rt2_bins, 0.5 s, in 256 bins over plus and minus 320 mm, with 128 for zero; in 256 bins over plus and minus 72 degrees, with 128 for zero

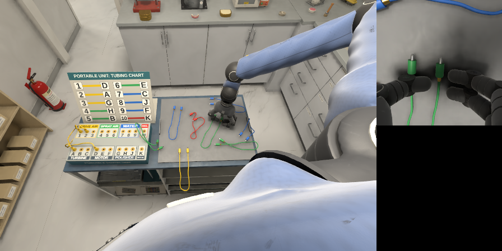R 548 -450 13, 0 1 -100, -74 -67 -1, 24, tips 0 -24 158, 15 23 160, -15 23 160. Base. Head -25 58. Camera 118 -39 899, 47 -22 -85, -43 -90 0

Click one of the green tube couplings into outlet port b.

0 128 128 128 128 128 128 236 128 131 128 128 125 128 128 125 128 128 128 128 128 128
